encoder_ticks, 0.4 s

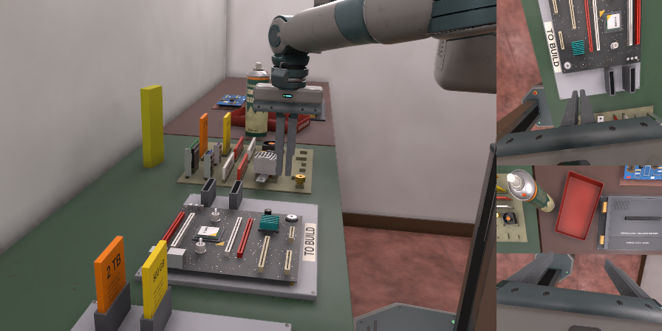R joints 101 59 -85 125 -77 99 -113, 475 -296 271, 0 0 -100, 0 -100 0, 128. L joints 100 81 -113 124 -96 78 -38, 432 454 95, 0 0 -100, 99 13 0, 6. Torso joints 795. Base. Camera 265 1342 411, 25 -91 -33, -96 -27 3
3193,2719,1086,3469,1171,3171,764,128,3182,2965,765,3462,952,2938,1610,6,795,0,0,2048

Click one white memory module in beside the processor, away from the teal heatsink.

3187,2722,1083,3474,1163,3165,765,128,3143,2780,788,3452,952,2910,1788,11,801,0,0,2048
